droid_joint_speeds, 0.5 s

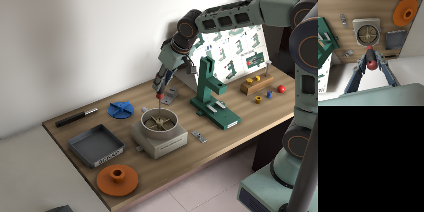R joints -22 5 -4 113 -5 40 12, 505 143 1046, 37 6 -93, -18 98 -1, 32. Torso joints 310. Base. Camera -466 935 1949, 61 -49 -63, -61 -79 3

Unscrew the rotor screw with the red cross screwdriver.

[0.75, 0.14, 0.40, -0.17, 0.79, 0.31, -2.37, 0.99, -0.001, 0.000, 0.000, 0.000]
